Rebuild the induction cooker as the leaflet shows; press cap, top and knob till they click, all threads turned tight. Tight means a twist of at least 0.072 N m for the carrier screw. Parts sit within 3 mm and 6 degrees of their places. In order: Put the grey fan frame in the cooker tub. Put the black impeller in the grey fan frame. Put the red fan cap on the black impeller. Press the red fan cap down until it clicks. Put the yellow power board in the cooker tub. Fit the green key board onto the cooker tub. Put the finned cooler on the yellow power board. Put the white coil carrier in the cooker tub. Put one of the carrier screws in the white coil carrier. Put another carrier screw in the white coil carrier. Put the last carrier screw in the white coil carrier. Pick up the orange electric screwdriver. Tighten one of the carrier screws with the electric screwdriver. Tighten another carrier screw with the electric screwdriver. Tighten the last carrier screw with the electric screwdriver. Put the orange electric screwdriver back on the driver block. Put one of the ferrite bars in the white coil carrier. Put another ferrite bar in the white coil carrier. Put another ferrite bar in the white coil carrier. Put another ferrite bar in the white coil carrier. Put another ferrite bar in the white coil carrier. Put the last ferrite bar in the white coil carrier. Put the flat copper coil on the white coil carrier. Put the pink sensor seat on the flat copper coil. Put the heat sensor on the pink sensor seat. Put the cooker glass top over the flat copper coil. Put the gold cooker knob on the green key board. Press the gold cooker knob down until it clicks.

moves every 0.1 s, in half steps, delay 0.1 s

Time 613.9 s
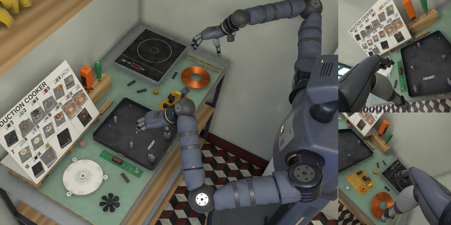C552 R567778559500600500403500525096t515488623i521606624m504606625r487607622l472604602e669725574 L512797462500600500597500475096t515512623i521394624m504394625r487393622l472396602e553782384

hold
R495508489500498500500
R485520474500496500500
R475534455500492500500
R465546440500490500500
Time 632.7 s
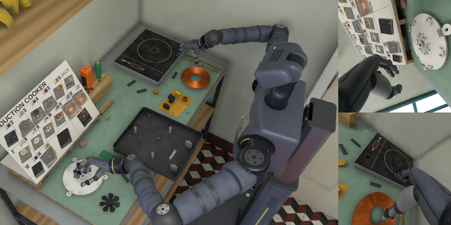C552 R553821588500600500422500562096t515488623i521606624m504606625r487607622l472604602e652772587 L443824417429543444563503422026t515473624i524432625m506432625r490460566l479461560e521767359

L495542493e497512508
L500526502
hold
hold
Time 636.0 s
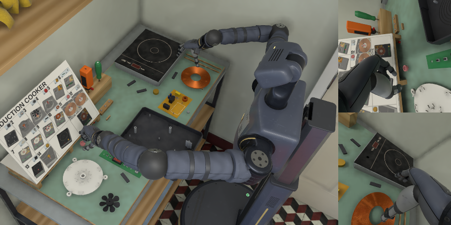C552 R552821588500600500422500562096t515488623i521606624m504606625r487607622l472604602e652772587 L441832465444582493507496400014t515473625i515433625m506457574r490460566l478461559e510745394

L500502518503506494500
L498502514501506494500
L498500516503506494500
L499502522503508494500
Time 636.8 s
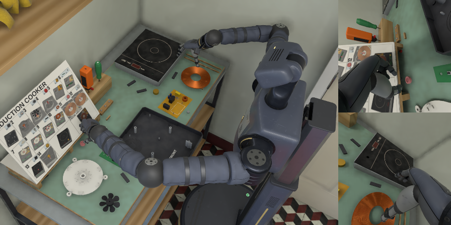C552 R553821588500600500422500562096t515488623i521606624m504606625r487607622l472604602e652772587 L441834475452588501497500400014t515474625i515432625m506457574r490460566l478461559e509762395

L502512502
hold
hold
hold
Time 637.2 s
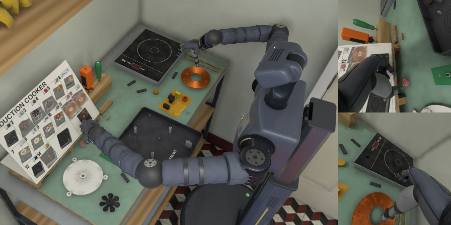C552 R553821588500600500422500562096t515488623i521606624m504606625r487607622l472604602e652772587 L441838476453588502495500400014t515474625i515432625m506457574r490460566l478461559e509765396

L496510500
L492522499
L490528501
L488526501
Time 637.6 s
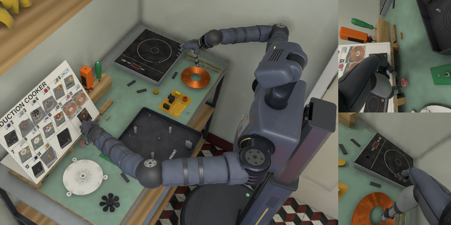C552 R553821588500600500422500562096t515488623i521606624m504606625r487607622l472604602e652772587 L440840476453588502495500400014t515474625i515432625m506457574r490460566l478461559e509767397

L488526503502500500500
L488526501
L486524500
L488520501
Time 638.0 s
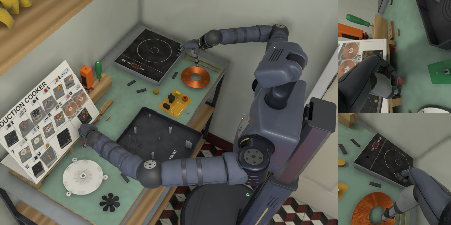C552 R552821588500600500422500562096t515488623i521606624m504606625r487607622l472604602e652772587 L438845476453588503495500400014t515474625i515432625m506457574r490460566l478461559e510774400

L494514501
hold
hold
Lt500495500i500504500
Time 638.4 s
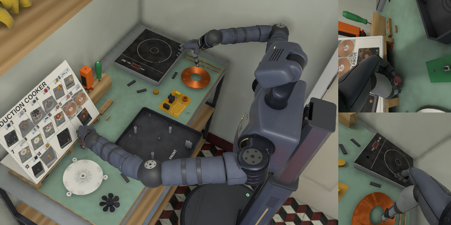C552 R553821588500600500422500562096t515488623i521606624m504606625r487607622l472604602e652772587 L436848476453588503495501400014t515474625i515432625m506457574r490460566l478461559e510777402

L498500500t500494500
Lt500494500i500505500
Lt500499500i500502500
Lt501495498i501507498m500500499r500500499
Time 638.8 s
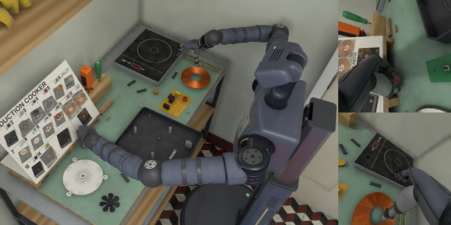C552 R553821588500600500422500562096t515488623i521606624m504606625r487607622l472604602e652772587 L436848476453588503495500400009t515470625i515434626m506457574r490460566l478461559e510777402

Lt501490497i502511497m500500497r500500497l501500497
Lt501487496i502513496
Lt500491498i501508498m500500497r500500497
Lt500495499i500504499m500500497r500500497l501499498
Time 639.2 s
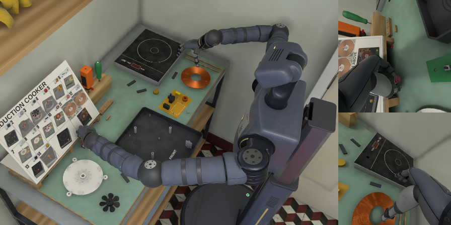C552 R553821588500600500422500562096t515488623i521606624m504606625r487607622l472604602e652772587 L436848476453588503495500400008t515469624i515436625m507456572r490460564l479461558e510777402

Lm500500497l500500498
Li501505499m500500497r500499497l500500498
L502498500m500500497l500499498
L510484499
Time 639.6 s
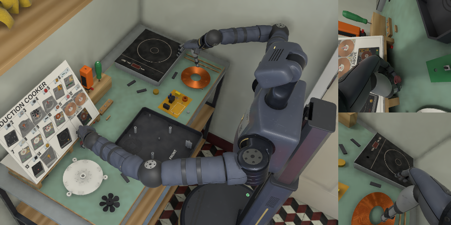C552 R553821588500600500422500562096t515488623i521606624m504606625r487607622l472604602e652772587 L436848476453588503495500400009t515470624i515436625m507456567r490459560l479461554e510777402

L516466498
L523454497e491450471
L527450497e493438473
L527446493500496500500r500499500e495434471
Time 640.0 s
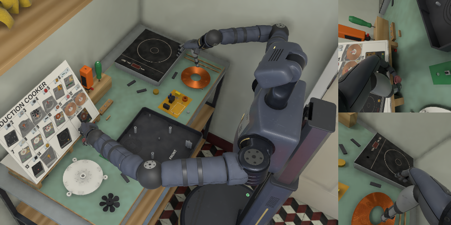C552 R552821588500600500422500562096t515488623i521606624m504606625r487607622l472604602e652772587 L439842476453588503495500400009t515470624i515436626m507456566r490459559l479459553e509771398

L525446489500494498500t501494498e497434471
L524466485500492498500t501493498i501507498m500499499r500499499e503444476
L522488482498490500500t501492498i501509498m500499498r499499498l500499499
L522500482498490500500t501494499i501508498l500499498
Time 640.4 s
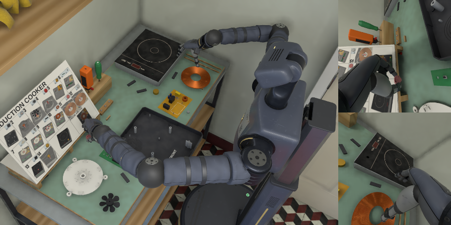C552 R553821588500600500422500562096t515488623i521606624m504606625r487607622l472604602e652772587 L445832473453588500500500400008t515469624i515436625m507456565r490458558l479459553e509757392

L522500482500490500500t501492498i501509497
L522500484500490500500t501493498i501507498m500500499r500500499
L522500482500492498500t500491498i501507498e506448515
L523500478498490498500t500490497i501509497r500499499e506466501
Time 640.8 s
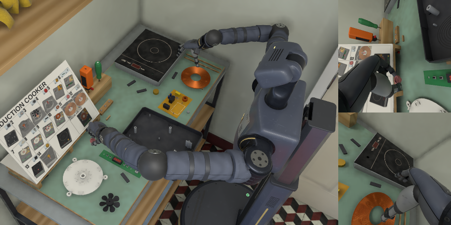C552 R552821588500600500422500562096t515488623i521606624m504606625r487607622l472604602e652772587 L449832469452588497507500400009t515470624i515436625m507455564r490458557l478458551e510746393

L529502477498488498500t500491498
L540502470500484498500t501495499i501505499
L545500461502480500500m500500501r500501501l500500501e511560405
L548498455500476502500m500500502e516558411
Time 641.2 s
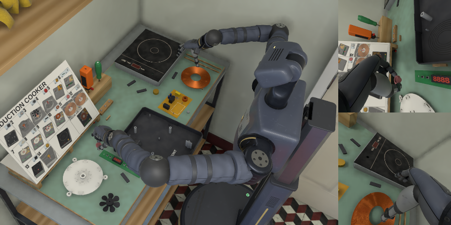C552 R552821588500600500422500562096t515488623i521606624m504606625r487607622l472604602e652772587 L457833464455589492517500401009t515470624i515436625m507455563r490457556l478458551e511745387

L559498446500472502500t500494498i501507498e523542420
L573500440500466500500t500493498i501508498
L582500435500462500500t500491498i501509498m500500499r500499499
L582498433498462500500t500490497i501510497m500500498l500500499
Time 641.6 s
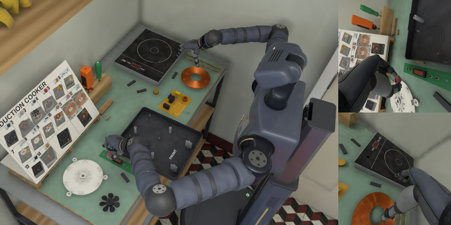C552 R553821588500600500422500562096t515488623i521606624m504606625r487607622l472604602e652772587 L468833453456588484535500406009t515469624i515436625m507455565r490458557l478458552e516755368

L583500429498462500500t501489497i502512497e526514453
L583502431498464500500t501488497i502512496e525512459
L578512437498466498500e522516466
L569524442498468498500e517522474
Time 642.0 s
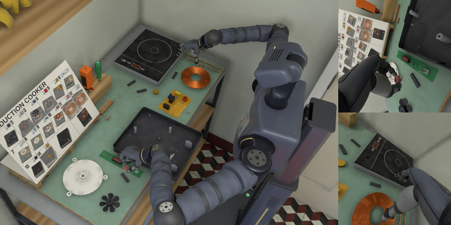C552 R552821588500600500422500562096t515488623i521606624m504606625r487607622l472604602e652771587 L488832437462588471562501421008t515469624i515436625m507455563r490457556l478458551e522759357

L551536458498476500500r500500499e507524489
L531546475498486500500e500528504
L513548489t500490497i501509497e495522509
L505544495498498498500t500494499i501505499
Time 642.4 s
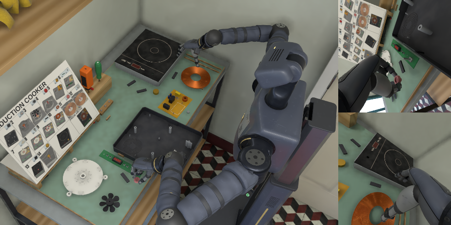C552 R553821588500600500422500562096t515488623i521606624m504606625r487607622l472604602e652772587 L498840429467588466573501432008t515469624i515437625m507455563r490457556l478458551e525764354

L504528498t500496499i501504499m500500501r500500501l501500501
L502510500i501505499r500500502
Lm500500502r500501502
Ll501501501
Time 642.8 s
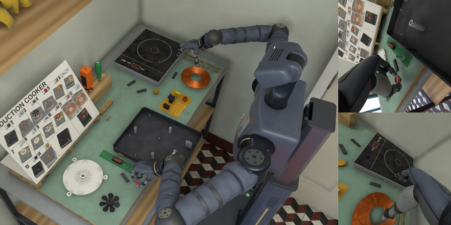C552 R552821588500600500422500562096t515488623i521606624m504606625r487607622l472604602e652772587 L498845428468588465573500432009t515470624i515436625m507456564r490457557l478458552e524767355

L500500500
L500506500
L498514500
L498518500
L498516500
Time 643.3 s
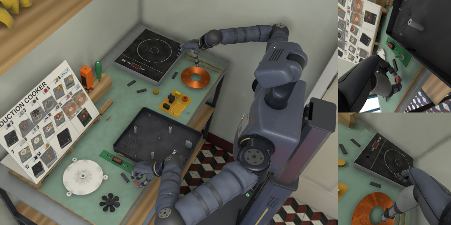C552 R553821588500600500422500562096t515488623i521606624m504606625r487607622l472604602e652772587 L498846428468588465573500432009t515470624i515436625m507456565r490458558l479459553e524768356

L498510500
hold
hold
Li500504499m500500501
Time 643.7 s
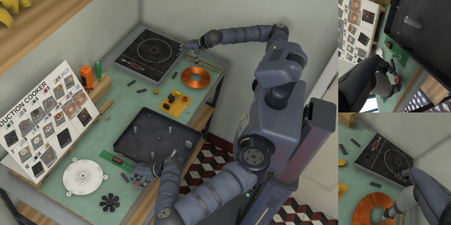C552 R552821588500600500422500562096t515488623i521606624m504606625r487607622l472604602e652772587 L498848428468588465573500432009t515470624i515436625m507456565r490458558l479459553e524769356

Lt500498500i500502500
Lt500501500i500499500m500500499
Lt500502500i500498500m500500499
hold
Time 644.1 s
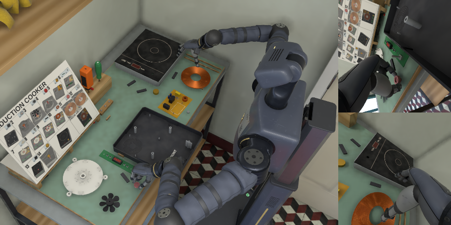C552 R552821588500600500422500562096t515488623i521606624m504606625r487607622l472604602e652772587 L498848429468588465573500432010t515470625i515435625m507456565r490458558l479459553e524769356

hold
Lt500501500i500501500m500500502r500500502l500500502
L500488500i500501500r500502503l500500503
L500472500m500503505r500503504l500501503
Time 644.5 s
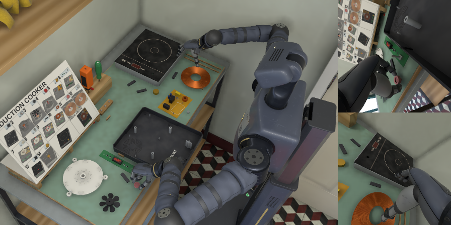C552 R552821588500600500422500562096t515488623i521606624m504606625r487607622l472604602e652772587 L498848428468588465573500432012t515472625i515434625m507456565r490458559l479459553e524769356

L500456500m499503505r500502503l500500503
L500448500r500500502l500500502
L502454498m500500502r500500502l500500502e505474489
L500466500m500499502r500500502e503480492
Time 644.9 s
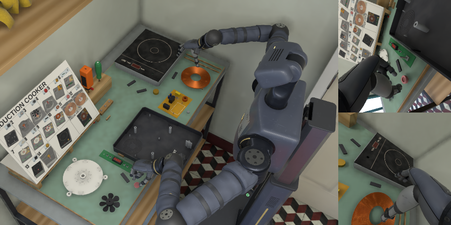C552 R552821588500600500422500562096t515488623i521606624m504606625r487607622l472604602e652772587 L498840428468588466573500432011t515472625i515434625m506459571r490461563l478460557e525765354

L500482500r500500502l500500501e500488498
L500494500
Lm500499501r500499501l501500501
Lm500499501r500499501l501501501
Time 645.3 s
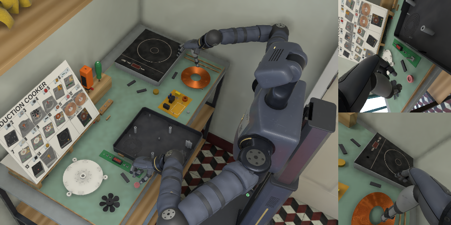C552 R552821588500600500422500562096t515488623i521606624m504606625r487607622l472604602e652772587 L498836428468588465573500432011t515472625i515434625m506458572r490461565l478460558e525762353

Li500499500m500499501
Lt500504501i499495501
Lt500515502i499483502
Lt500528501i499471500m500500501
Lt501533498i501471498
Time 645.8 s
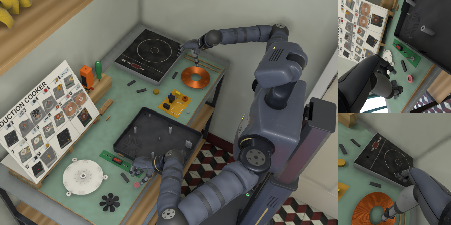C552 R552821588500600500422500562096t515488623i521606624m504606625r487607622l472604602e652772587 L498836428468588465573500432028t515482626i514422627m506457573r490460566l479461559e525762353

Lt500525496i501479496m500499501
Lt500513497
hold
Li500498500
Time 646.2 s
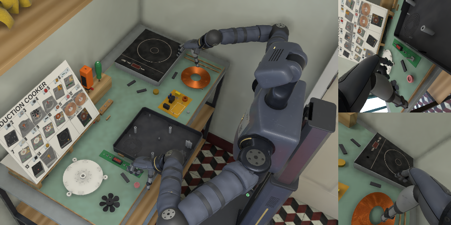C552 R552821588500600500422500562096t515488623i521606624m504606625r487607622l472604602e652772587 L498836428468588465573500432071t515512623i515395624m506456575r490460566l479461559e525762353

hold
hold
hold
L485500488506498497500t500497501i500503501
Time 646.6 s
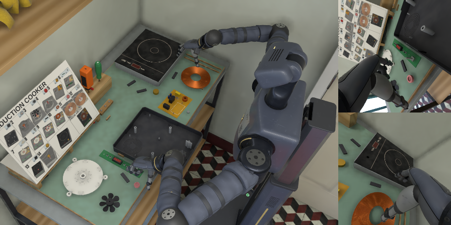C552 R552821588500600500422500562096t515488623i521606624m504606625r487607622l472604602e652772587 L498836428468588465573500432072t515512623i515394624m506456575r490460566l479461559e525762353

L468502478513496491500t500489502i500511502
L457504469516492488500t500489501
L452506464518492486500t500489500i500514496
L450506462520492484500t500491496i500511492
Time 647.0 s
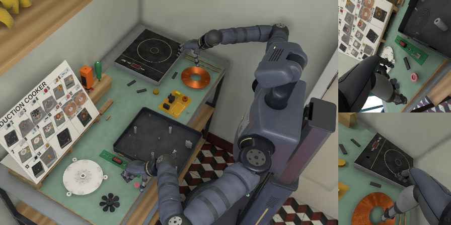C552 R553821588500600500422500562096t515488623i521606624m504606625r487607622l472604602e652772587 L491837424475593472576501435056t515501625i515405626m506456575r490460566l479461559e530762347

L450506462520490484500t500490490i500513484
L450506462520490486500t501488483i501511486
L450506462520492486500t501491486i501508491
L452508462520492486500i501503497
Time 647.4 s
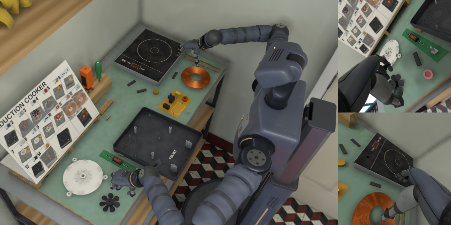C552 R553821588500600500422500562096t515488623i521606624m504606625r487607622l472604602e652772587 L481838416488598485580501440032t516487611i516423609m506456575r490460566l479461559e537761341

L452510464518490486500t500496498i500502500e505492495
L459516469516492488500t500499500i500501500e496492502
L469522476513494491500t500497499i501504499m500500499r500500499l500500499
L480526484507496495500i500501500r499500500l500500501
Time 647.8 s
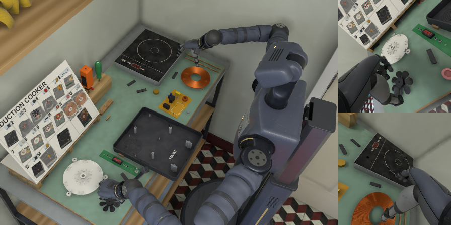C552 R552821588500600500422500562096t515488623i521606624m504606625r487607622l472604602e652771587 L473841410497600496583500445026t516482607i516426608m506456575r490460566l479461559e538759339

L489528491504498496500i500499500l500500501
L496526498
L500526498m500500501
L500514500r501500500
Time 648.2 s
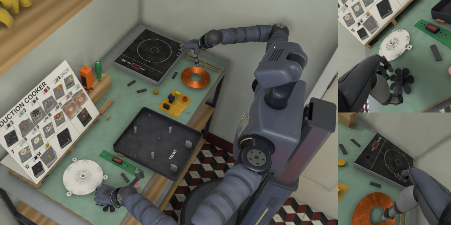C552 R552821588500600500422500562096t515488623i521606624m504606625r487607622l472604602e652771587 L470847408500600500584500446024t516480606i517426607m506456574r489460566l479461560e537761341

L500506500
hold
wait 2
L500504500
L500508500
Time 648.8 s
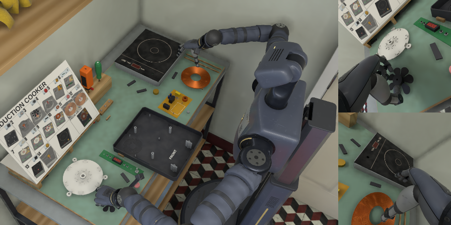C552 R552821588500600500422500562096t515488623i521606624m504606625r487607622l472604602e652771587 L470848408500600500584500446024t516480606i517426607m506456575r490460566l479461560e536761341

L500512500500498500500
L500512500
L500512500
L500510500
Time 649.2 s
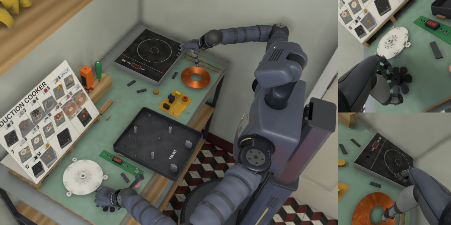C552 R552821588500600500422500562096t515488623i521606624m504606625r487607622l472604602e652771587 L470850408500600500585500447024t516480606i517426607m506456575r490460566l479461560e536762342

L500508500
hold
hold
hold
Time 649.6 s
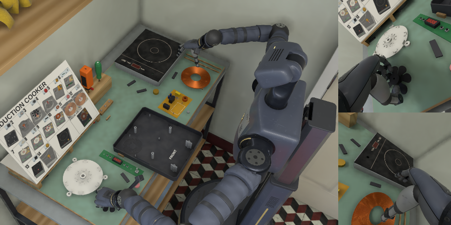C552 R552821588500600500422500562096t515488623i521606624m504606625r487607622l472604602e652771587 L470852408500600500585500447024t516480606i517426607m506456575r490460566l479461560e535763342

Lt501496500i501505500
hold
Li500505500
Lt500497500i500504500
Li500504500
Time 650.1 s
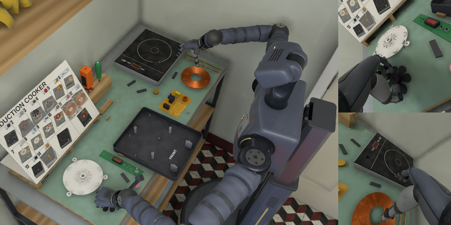C552 R552821588500600500422500562096t515488623i521606624m504606625r487607622l472604602e652771587 L470852408500600500585500447018t517477606i517431607m506456575r490460566l479461560e535763342

Lt500498500i500504500
Lt500501500i500501500l500500499
Lt500499499i500502499m500500498r500500499
Lt501496499i501504498m500500497r500500497l500500497
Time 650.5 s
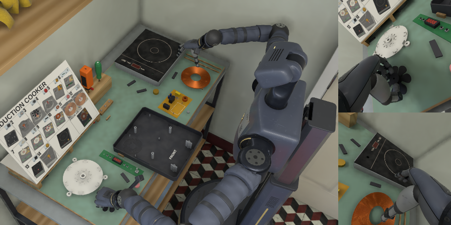C552 R552821588500600500422500562096t515488623i521606624m504606625r487607622l472604602e652771587 L470852408500600500585500447016t517476606i517434608m506456575r490460566l479461560e535763342

Lt501495499i501505498m500500497l501500497
Lt501494498i501506498m500500497r500500497
Lm500500497r500500497l501499497
Lt500494498m500500497
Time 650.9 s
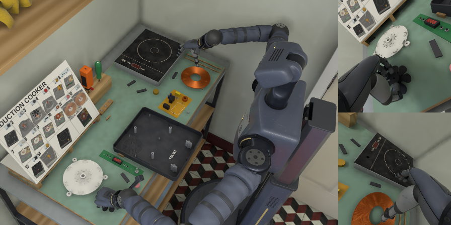C552 R552821588500600500422500562096t515488623i521606624m504606625r487607622l472604602e652771587 L470852408500600500585500447014t517474606i518434607m507456570r491460563l479461557e535763342

Li501507498m500500497r499500497l500500498
Lm500500497r499500497l500500498
L502492500
L502470502m500500497r500499498l500499498
